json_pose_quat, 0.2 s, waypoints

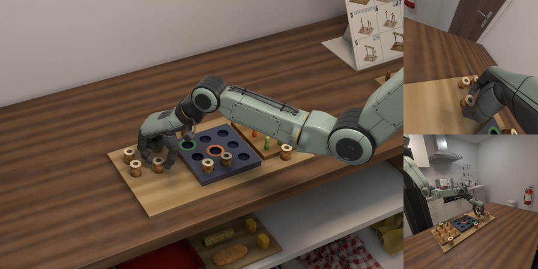R 601 396 46, 0 0 -100, 78 63 0, 16, tips 20 32 149, 20 82 150, 8 52 89, -13 48 80. Camera -551 975 1174, 66 -41 -63, -50 -87 3
{"arm": {"position": [0.601, 0.396, 0.046], "rotation": [0.000, -0.432, -0.902, 0.001], "gripper": 0.016, "thumb": [0.020, 0.032, 0.149], "index": [0.020, 0.082, 0.150], "middle": [0.008, 0.052, 0.089], "ring": [-0.013, 0.048, 0.080]}}

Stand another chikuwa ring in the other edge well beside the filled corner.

{"arm": {"rotation": [0.000, -0.433, -0.901, 0.000], "gripper": 0.011, "thumb": [0.020, 0.036, 0.149], "index": [0.020, 0.078, 0.150], "middle": [0.007, 0.052, 0.089]}}
